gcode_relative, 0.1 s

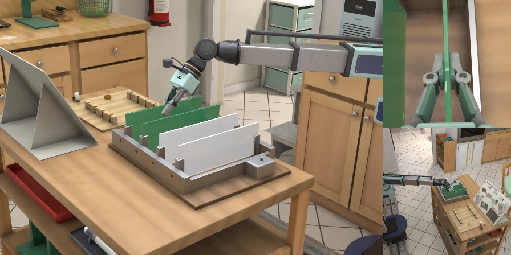R 838 -428 106, 67 -3 -74, -4 -100 0, 6. Base. Camera 1719 788 688, -58 -71 -39, -78 63 1

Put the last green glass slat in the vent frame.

G91 G1 X0.0 Y0.0 Z0.0 A0.0 B0.0 C0.0 S34.0
